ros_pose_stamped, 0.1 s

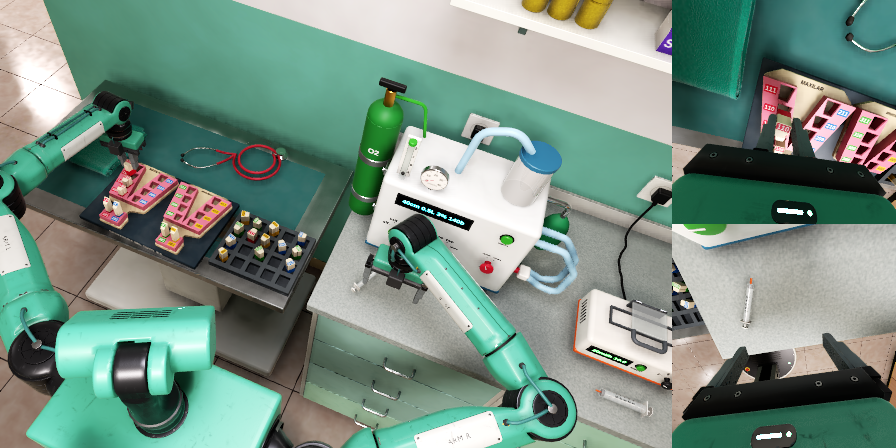R 512 -263 257, 0 0 -100, 0 -100 0, 110. L 672 565 100, -1 0 -100, 12 -99 0, 22. Camera -79 -243 1248, 57 13 -81, 36 -93 11
right_pose: {position: {x: 0.5121, y: -0.2632, z: 0.2570}, orientation: {x: 1.000, y: 0.000, z: -0.001, w: 0.001}}
right_gripper: {position: 0.1100}
left_pose: {position: {x: 0.6721, y: 0.5651, z: 0.0996}, orientation: {x: 0.998, y: 0.058, z: -0.005, w: 0.001}}
left_gripper: {position: 0.0224}

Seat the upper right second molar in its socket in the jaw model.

right_pose: {position: {x: 0.5120, y: -0.2635, z: 0.2569}, orientation: {x: 1.000, y: 0.000, z: -0.001, w: 0.000}}
left_pose: {position: {x: 0.6732, y: 0.5657, z: 0.0932}, orientation: {x: 0.998, y: 0.059, z: -0.005, w: 0.002}}
left_gripper: {position: 0.0175}
